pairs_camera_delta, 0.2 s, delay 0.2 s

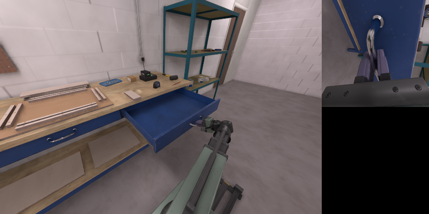R 277 118 782, -60 -1 80, -25 -95 -20, 11. Base. Camera 1304, 0 -85 -52

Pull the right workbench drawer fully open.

position x=+11 y=+7 z=-8 rotation rx=+0.5 ry=+1.3 rz=-1.0 grip=+40 | base forward=+0 left=+0 turn_left=+0.1
